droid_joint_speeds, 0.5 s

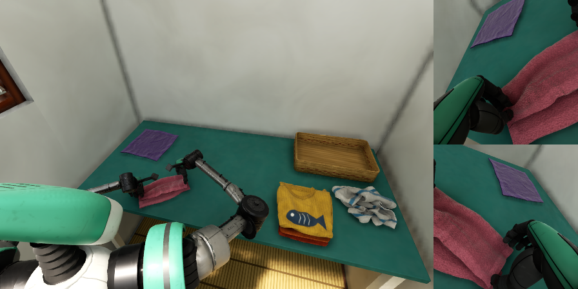R joints 65 55 -57 98 66 -58 17, 592 -204 855, -2 10 -100, 93 38 1, 59, tips 15 9 124, 21 84 125, 4 84 125, -12 85 121, -28 87 109. L joints 84 21 -87 99 39 -90 90, 534 -8 831, -2 0 -100, -98 -22 2, 0, tips 17 -44 122, 21 -60 126, 3 -56 125, -13 -50 122, -28 -52 110. Torso joints 201. Base. Camera -174 -298 1651, 78 -9 -62, -14 -99 -4

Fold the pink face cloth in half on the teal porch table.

[0.00, 0.00, 0.00, 0.00, 0.00, 0.00, 0.00, 0.38, 0.000, 0.000, 0.000, 0.000, 0.000, 0.000, 0.000, 0.000, 0.000, 0.000, 0.000, 0.000, 0.000, 0.000, 0.000, -0.02, 0.00, -0.01, 0.04, -0.03, -0.02, 0.04, 1.00, -0.010, 0.073, 0.041, 0.003, -0.049, 0.021, -0.002, -0.027, 0.009, 0.000, -0.017, 0.000, 0.000, -0.016, 0.000, 0.000, 0.000, 0.000, 0.000]
